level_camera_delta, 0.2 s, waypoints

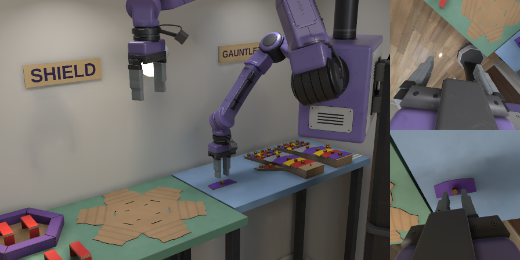R 91 641 1592, 0 100 0, 82 0 57, 30. L -116 220 1091, 0 100 0, 44 0 90, 94. Base. Camera 687, 0 28 96, 100 2 0

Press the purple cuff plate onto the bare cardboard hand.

R501525499 L500500500 B500500500
